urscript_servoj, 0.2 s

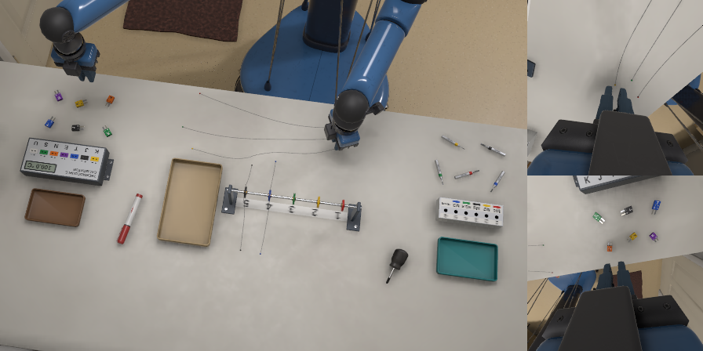R joints 34 39 54 0 -93 -40, 559 -533 942, 0 0 -100, 12 -99 0, 13. L joints -12 17 69 0 -86 -48, 524 120 828, 0 0 -100, -87 -50 0, 13. Torso joints 783. Camera 1125 58 2278, -30 -7 -95, -26 97 1
servoj([0.5859, 0.6725, 0.9508, 0.0033, -1.6227, -0.7021]) # right
rq_move(221) # right
servoj([-0.2135, 0.2956, 1.2043, -0.0017, -1.5040, -0.8326]) # left
rq_move(221) # left
set_torso([0.783])

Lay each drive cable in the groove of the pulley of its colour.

servoj([0.5860, 0.6730, 0.9496, 0.0034, -1.6222, -0.7021]) # right
servoj([-0.2133, 0.3086, 1.1266, -0.0022, -1.4374, -0.8313]) # left
